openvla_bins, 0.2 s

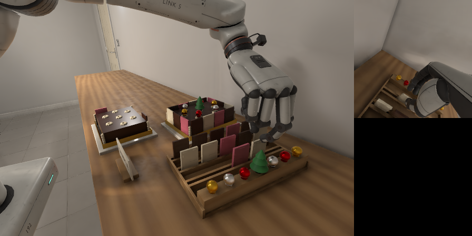R 211 30 432, 6 91 41, 40 35 -85, 20, tips 22 46 176, 33 87 178, 9 87 178, -14 57 94, -30 56 85. Camera 1121, -6 -91 -41

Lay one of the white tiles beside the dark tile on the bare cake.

129 138 133 128 128 128 21 128 130 128 128 125 128 128 125 128 128 128 128 128 128 128
